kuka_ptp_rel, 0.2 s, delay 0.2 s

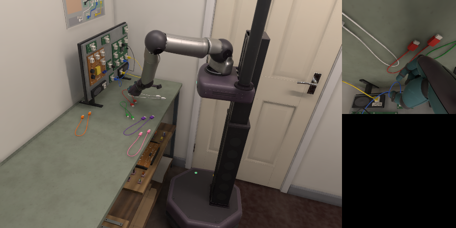R joints -33 79 -37 104 44 -21 -124, 551 -170 941, 49 -87 -4, 25 18 -95, 13, tips 15 27 124, 15 67 126, 6 43 74, -10 40 66, -21 39 59. Torso joints 866. Base. Camera 144 1252 1667, 9 -84 -53, -99 -15 7

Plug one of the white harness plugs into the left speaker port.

PTP_REL {A1 1.12, A2 -1.29, A3 2.42, A4 1.96, A5 2.48, A6 -3.16, A7 4.54}
GRIP(13.2)
